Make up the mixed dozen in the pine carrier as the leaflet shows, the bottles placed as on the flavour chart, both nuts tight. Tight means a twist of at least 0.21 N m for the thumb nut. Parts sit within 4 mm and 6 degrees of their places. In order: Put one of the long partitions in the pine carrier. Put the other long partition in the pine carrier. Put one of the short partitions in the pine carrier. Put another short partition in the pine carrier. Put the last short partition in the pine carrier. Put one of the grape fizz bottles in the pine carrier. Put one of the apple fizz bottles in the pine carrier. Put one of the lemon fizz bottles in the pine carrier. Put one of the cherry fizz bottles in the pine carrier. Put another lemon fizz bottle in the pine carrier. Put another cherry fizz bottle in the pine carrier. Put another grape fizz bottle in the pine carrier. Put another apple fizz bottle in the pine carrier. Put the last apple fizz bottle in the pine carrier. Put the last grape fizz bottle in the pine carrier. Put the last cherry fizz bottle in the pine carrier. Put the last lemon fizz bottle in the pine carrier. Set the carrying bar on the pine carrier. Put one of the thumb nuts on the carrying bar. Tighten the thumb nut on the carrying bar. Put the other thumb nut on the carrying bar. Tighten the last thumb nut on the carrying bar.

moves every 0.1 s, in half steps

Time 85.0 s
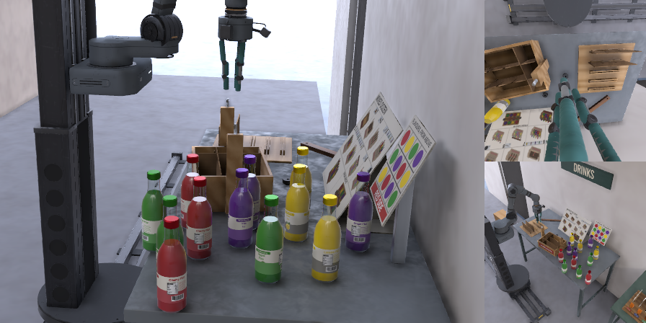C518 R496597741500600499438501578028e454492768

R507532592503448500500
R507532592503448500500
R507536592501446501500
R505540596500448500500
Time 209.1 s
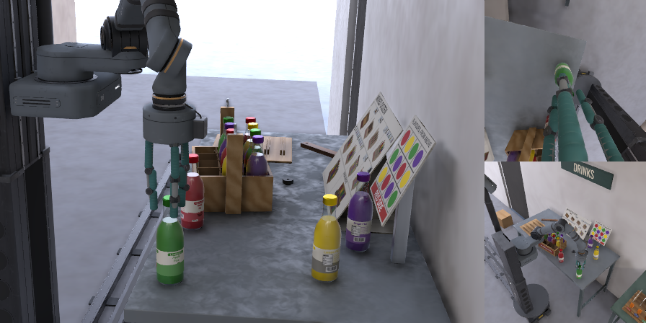C518 R466619558500600500435500424050e451510603

hold
hold
R500500500500500500460
R500500500500498500460
R500500500500500500460
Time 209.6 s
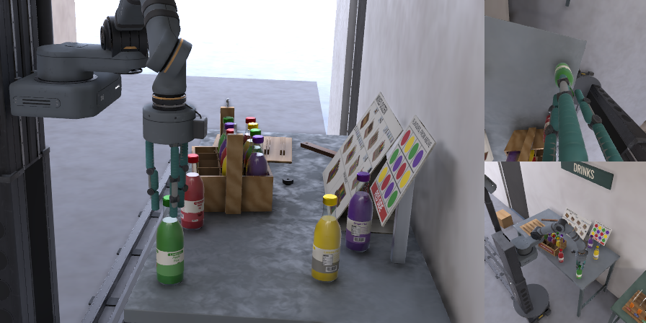C518 R466619558500600500435500424043e451510603

R500500500500500500460
R500500500500500500465
hold
hold
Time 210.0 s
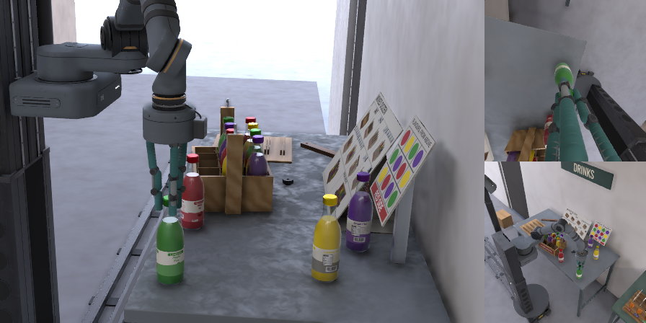C518 R466619558500600500435500424029e451510603

hold
R501494499
R501474499
R501448501
R502424516e492462537
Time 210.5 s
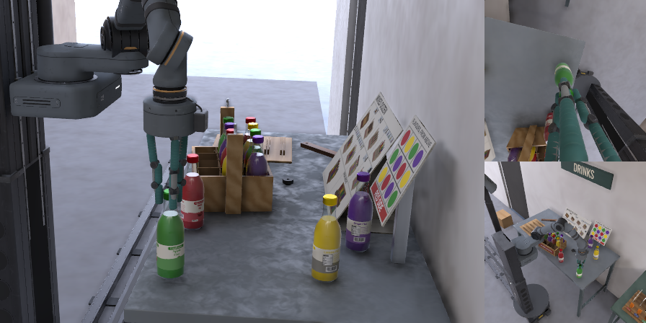C518 R466614558500600500435500424029e450507604

R504408534e492454555
R509402558
R512404580
R514412593
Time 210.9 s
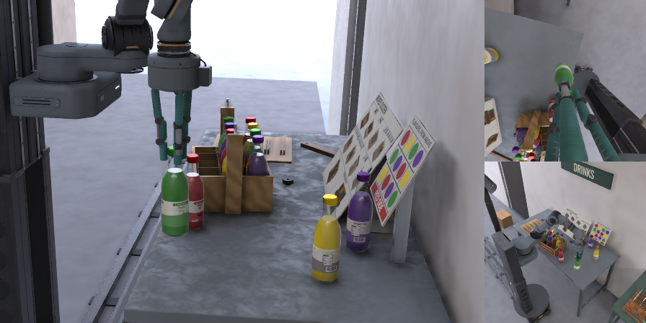C518 R468594570500600499435500424029e448495620

R515420600
R516426606
R516432609
R516438611
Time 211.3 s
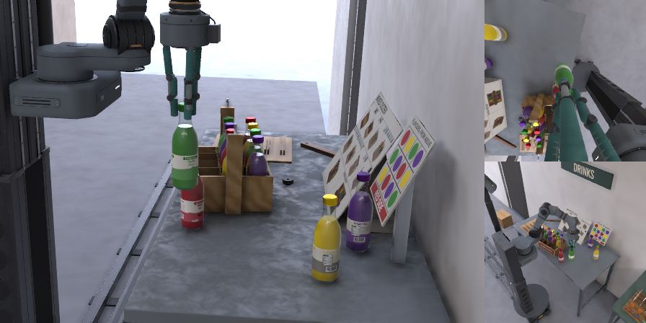C518 R472577593500600499435500424029e444485643

R516444614
R519448617
R519454620
R519462623
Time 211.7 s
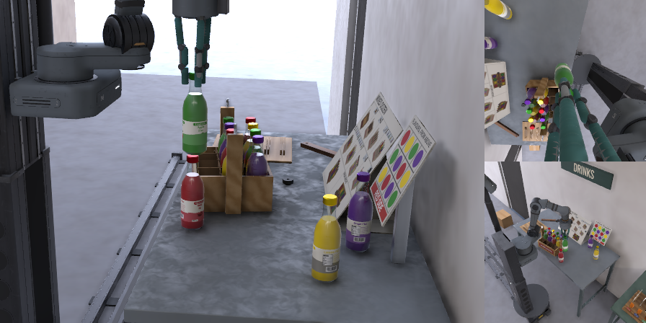C518 R475567615500600499435499424029e438481663

R517470624
R519480625
R519494625
R517522618
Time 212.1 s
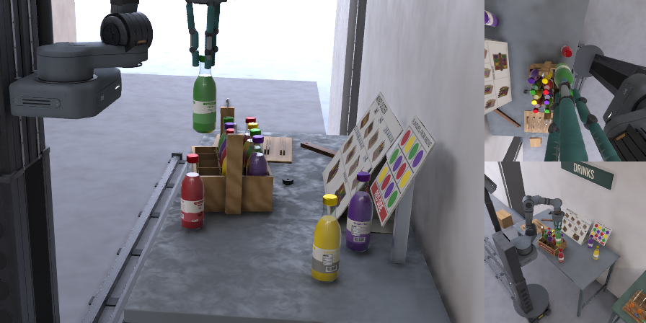C518 R480562645500600499435500424029e431480678

R514552601
R509576561
R502590521
R500580500501500501500
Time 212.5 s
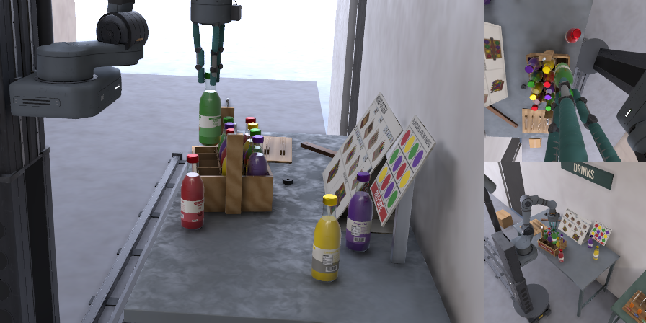C518 R482578660501600500435500424029e433481682

R500560497
R499534499
R497516500
R499504499
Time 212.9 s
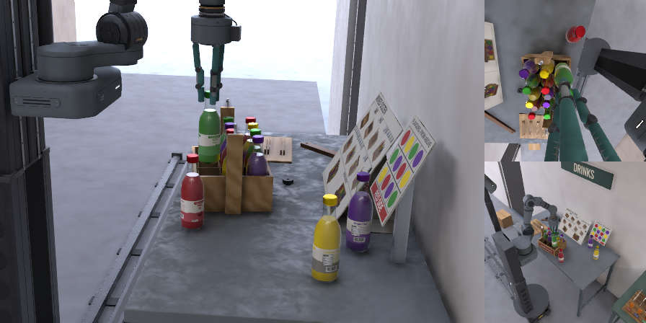C518 R482588660500600500435500424029e437481680

hold
hold
hold
hold
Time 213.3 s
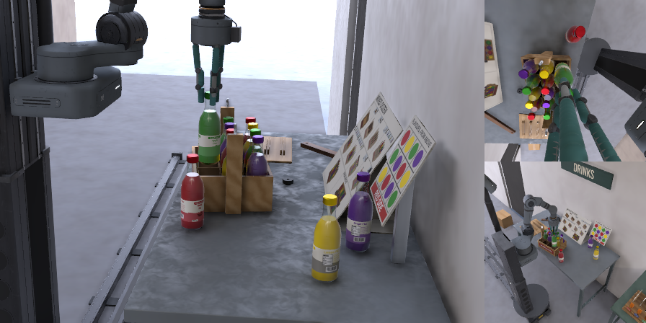C518 R482588660500600500435500424029e437482680

R499514499
R499526499
R499524501
R500514500
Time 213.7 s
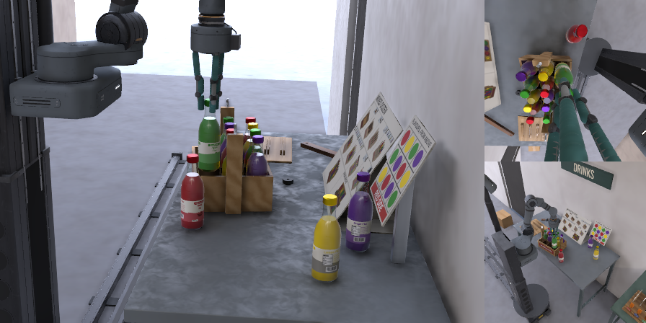C518 R482593660500600500435500424029e440482679

R500510500
R499510501
R499514501
R497518500
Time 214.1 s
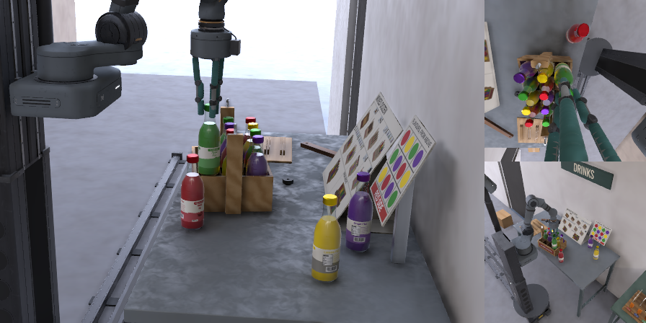C518 R482596660500600500435500424029e442483679

R499524499
R500530500e520514497
R500540500
R500546500
